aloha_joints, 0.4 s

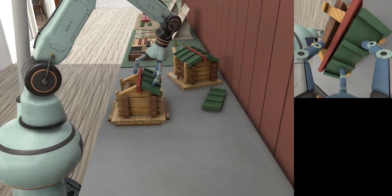R joints -5 24 95 11 73 25, 408 89 172, -36 16 -92, 84 -38 -39, 104, tips 0 -59 147, 52 30 147, -53 30 147. Torso joints 264. Base. Camera -27 -947 604, 34 83 -43, 92 -40 -5
[-0.094, 0.415, 1.666, 0.194, 1.271, 0.435, 0.73, 0.000, -0.059, 0.147, 0.052, 0.030, 0.147, -0.053, 0.030, 0.147, 0.264, 0.000, 0.000, 0.000]

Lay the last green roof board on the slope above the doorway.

[-0.090, 0.377, 1.610, 0.182, 1.346, 0.464, 0.73, 0.000, -0.060, 0.147, 0.052, 0.030, 0.147, -0.053, 0.030, 0.147, 0.264, 0.000, 0.000, 0.000]
